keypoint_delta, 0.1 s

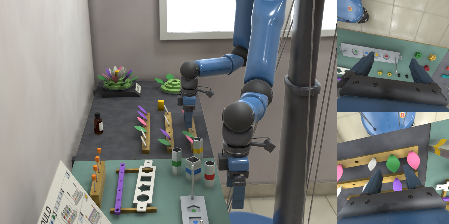R 70 812 1747, -3 100 0, 3 0 -100, 57. L 166 700 1052, 0 100 0, 2 0 -100, 94. Base. Camera 1729, -1 40 92, 100 1 0

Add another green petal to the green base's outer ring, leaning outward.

R500509498 L500500500 B500500500
